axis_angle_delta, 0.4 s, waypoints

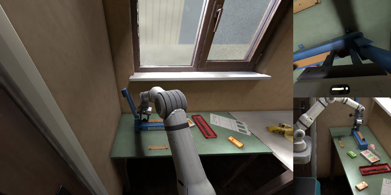R 622 275 102, -1 2 -100, 4 100 2, 50. Camera 13 164 688, 85 13 -51, 15 -99 0

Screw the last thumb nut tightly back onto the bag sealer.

position: -0.5 -1.0 4.1; rotation: -0.01 0.00 1.00 2.0
